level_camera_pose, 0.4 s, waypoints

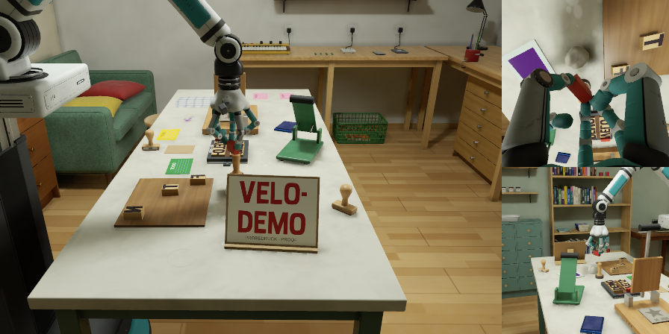R -59 413 1123, 0 100 0, -48 0 88, 32, tips 0 -42 147, 25 -8 109, 8 13 147, -8 12 147, -25 -8 108. Base. Camera 558, 0 40 91, 100 0 0
R485603531500600500452500588032t500500500i500500500m500500500r500500500l500500500 B500500500

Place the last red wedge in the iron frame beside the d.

R485603560500600499419500559017t500513497i500501500m497492496r503491495
